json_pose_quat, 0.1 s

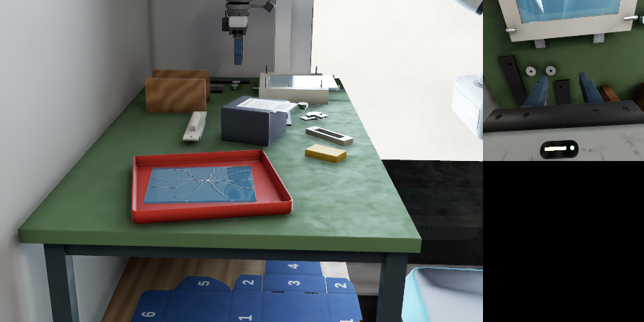R 750 -155 98, 0 0 -100, -6 100 0, 51. Base. Camera 574 1506 402, 9 -93 -34, -99 -10 0
{"arm": {"position": [0.750, -0.155, 0.098], "rotation": [0.002, 0.028, -1.000, -0.001], "gripper": 0.051}, "base": [0.000, 0.000, 0.000]}

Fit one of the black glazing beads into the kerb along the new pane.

{"arm": {"position": [0.751, -0.155, 0.098], "rotation": [0.003, 0.028, -1.000, -0.001]}, "base": [0.038, 0.000, 0.000]}
